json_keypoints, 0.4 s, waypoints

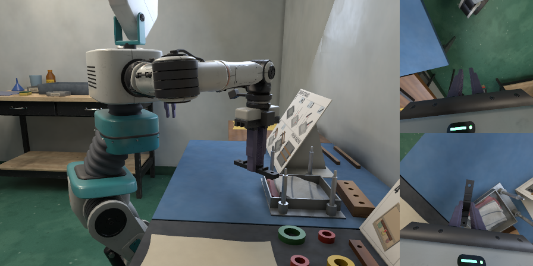R 286 -444 898, 0 0 -100, 99 17 0, 21. L 332 276 930, 15 20 -97, -79 62 0, 19. Base. Camera -233 -1090 1180, 46 86 -23, 88 -47 0
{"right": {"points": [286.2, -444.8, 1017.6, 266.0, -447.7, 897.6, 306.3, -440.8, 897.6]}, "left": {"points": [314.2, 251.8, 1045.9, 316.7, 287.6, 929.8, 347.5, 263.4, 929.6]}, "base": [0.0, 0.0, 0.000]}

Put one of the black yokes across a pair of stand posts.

{"right": {"points": [341.2, -506.6, 1077.3, 333.6, -511.8, 957.2, 350.2, -500.6, 957.3]}, "left": {"points": [314.2, 252.0, 1046.1, 316.6, 287.7, 929.9, 347.4, 263.5, 929.7]}}
